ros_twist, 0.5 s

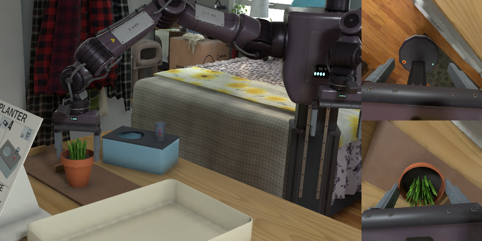R 406 -684 93, 0 0 -100, 0 -100 0, 89. L 308 -10 172, 0 0 -100, 0 -100 0, 110. Base. Camera 1684 -286 608, -95 -10 -30, -11 99 4

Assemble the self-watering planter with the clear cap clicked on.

right_twist: {linear: {x: -0.040, y: 0.019, z: 0.151}, angular: {x: 0.00, y: 0.00, z: 0.02}}
right_gripper: {position: 0.079}
left_twist: {linear: {x: 0.000, y: 0.001, z: 0.000}, angular: {x: 0.00, y: 0.00, z: 0.00}}
left_gripper: {position: 0.110}
cmd_vel: {linear: {x: 0.000, y: 0.000}, angular: {z: 0.000}}
